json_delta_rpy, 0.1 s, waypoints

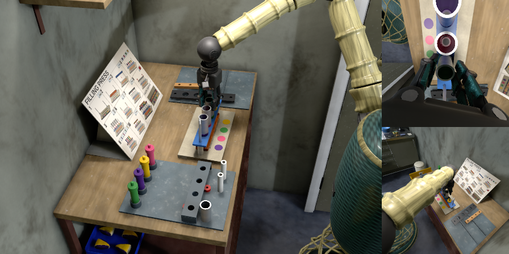R 681 -240 155, 0 1 -100, 96 -26 0, 40. Camera 405 997 1140, 21 -72 -66, -97 -25 -3

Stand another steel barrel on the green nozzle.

{"arm": {"position": {"x": -0.2, "y": 0.4, "z": 0.2}, "rotation": {"roll": -0.3, "pitch": 0.5, "yaw": 0.0}, "grip": 0.38}}
